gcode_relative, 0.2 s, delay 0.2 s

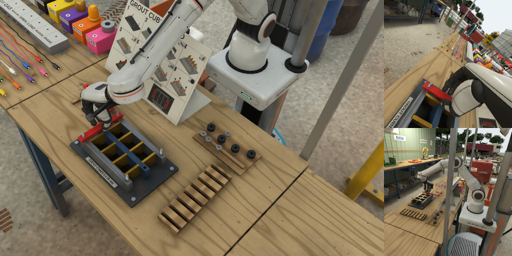R 689 -118 88, -1 -2 -100, -2 -100 2, 21, tips 21 46 176, 34 88 178, 8 88 178, -14 61 80, -32 59 72. Base. Camera 1090 584 1011, -50 -40 -77, -69 72 7

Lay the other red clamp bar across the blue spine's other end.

G91 G1 X-12.8 Y-20.4 Z3.8 A-0.1 B-0.2 C-11.3 S29.0
M100 (middle) 0.0 1.1 0.0
M100 (ring) 0.1 -1.6 5.1
M100 (little) 0.3 -1.3 4.1
